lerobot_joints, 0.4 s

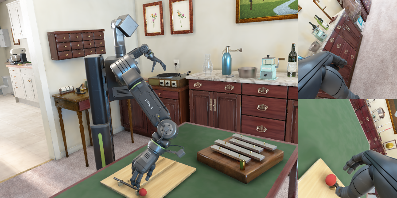R joints 6 107 -67 74 98 -70 106, 98 -715 75, -22 26 -94, -76 -65 0, 37, tips 13 14 104, 20 64 105, 6 64 106, -8 34 56, -17 33 50. L joints -64 62 92 129 89 -81 12, 320 453 282, 0 0 -100, -100 0 0, 81, tips 13 10 103, 18 -89 104, 3 -90 105, -11 -90 102, -24 -88 86. Torso joints 713. Base. Camera 87 -1487 568, 7 96 -25, 99 -9 -7
{"right_j1.pos": 5.8, "right_j2.pos": 107.3, "right_j3.pos": -66.8, "right_j4.pos": 74.1, "right_j5.pos": 97.8, "right_j6.pos": -69.5, "right_j7.pos": 106.4, "right_grip.pos": 46, "right_thumb_x.pos": 13.0, "right_thumb_y.pos": 14.4, "right_thumb_z.pos": 104.5, "right_index_x.pos": 20.1, "right_index_y.pos": 64.3, "right_index_z.pos": 105.4, "right_middle_x.pos": 5.6, "right_middle_y.pos": 64.4, "right_middle_z.pos": 105.5, "right_ring_x.pos": -8.1, "right_ring_y.pos": 33.8, "right_ring_z.pos": 55.8, "right_little_x.pos": -17.5, "right_little_y.pos": 33.1, "right_little_z.pos": 50.4, "left_j1.pos": -64.1, "left_j2.pos": 62.4, "left_j3.pos": 92.2, "left_j4.pos": 129.1, "left_j5.pos": 89.2, "left_j6.pos": -80.9, "left_j7.pos": 11.7, "left_grip.pos": 100, "left_thumb_x.pos": 12.6, "left_thumb_y.pos": 10.4, "left_thumb_z.pos": 103.3, "left_index_x.pos": 17.7, "left_index_y.pos": -89.1, "left_index_z.pos": 104.2, "left_middle_x.pos": 3.4, "left_middle_y.pos": -89.5, "left_middle_z.pos": 105.2, "left_ring_x.pos": -10.5, "left_ring_y.pos": -90.1, "left_ring_z.pos": 102.1, "left_little_x.pos": -23.6, "left_little_y.pos": -87.9, "left_little_z.pos": 85.7, "t1.pos": 713.1, "forward.pos": 0.0, "left.pos": 0.0, "turn_left.pos": 0.0}

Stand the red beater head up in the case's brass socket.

{"right_j1.pos": 4.9, "right_j2.pos": 101.8, "right_j3.pos": -66.2, "right_j4.pos": 70.4, "right_j5.pos": 95.4, "right_j6.pos": -68.5, "right_j7.pos": 107.9, "right_grip.pos": 34, "right_thumb_x.pos": 13.0, "right_thumb_y.pos": 16.5, "right_thumb_z.pos": 104.6, "right_index_x.pos": 19.6, "right_index_y.pos": 61.8, "right_index_z.pos": 105.9, "right_middle_x.pos": 5.6, "right_middle_y.pos": 61.8, "right_middle_z.pos": 105.5, "right_ring_x.pos": -8.0, "right_ring_y.pos": 33.8, "right_ring_z.pos": 55.7, "right_little_x.pos": -17.6, "right_little_y.pos": 33.1, "right_little_z.pos": 50.6, "left_j1.pos": -64.1, "left_j2.pos": 62.4, "left_j3.pos": 92.2, "left_j4.pos": 129.1, "left_j5.pos": 89.3, "left_j6.pos": -80.9, "left_j7.pos": 11.6, "left_grip.pos": 100, "left_thumb_x.pos": 12.6, "left_thumb_y.pos": 10.4, "left_thumb_z.pos": 103.3, "left_index_x.pos": 17.7, "left_index_y.pos": -89.1, "left_index_z.pos": 104.2, "left_middle_x.pos": 3.4, "left_middle_y.pos": -89.5, "left_middle_z.pos": 105.2, "left_ring_x.pos": -10.5, "left_ring_y.pos": -90.1, "left_ring_z.pos": 102.1, "left_little_x.pos": -23.6, "left_little_y.pos": -87.9, "left_little_z.pos": 85.7, "t1.pos": 713.1, "forward.pos": 0.0, "left.pos": 0.0, "turn_left.pos": 0.0}
